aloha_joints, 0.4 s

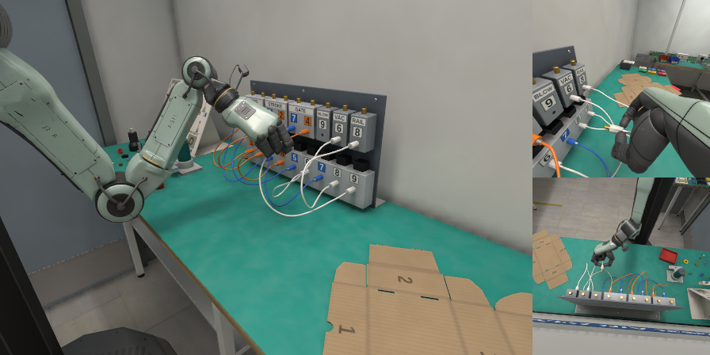R joints -14 17 127 -33 -106 69, 627 35 930, 45 20 -87, 41 -91 0, 1, tips 22 41 128, 24 69 131, 8 54 76, -14 51 68. Torso joints 528. Base. Camera 448 -681 1194, 17 90 -41, 98 -21 -5
[-0.244, 0.305, 2.213, -0.574, -1.849, 1.211, 0.01, 0.022, 0.041, 0.128, 0.024, 0.069, 0.131, 0.008, 0.054, 0.076, -0.014, 0.051, 0.068, 0.528, 0.000, 0.000, 0.000]

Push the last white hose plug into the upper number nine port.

[-0.317, 0.498, 1.889, -0.659, -1.812, 1.368, 0.00, 0.023, 0.049, 0.125, 0.025, 0.062, 0.127, 0.008, 0.054, 0.077, -0.014, 0.051, 0.068, 0.528, 0.000, 0.000, 0.000]
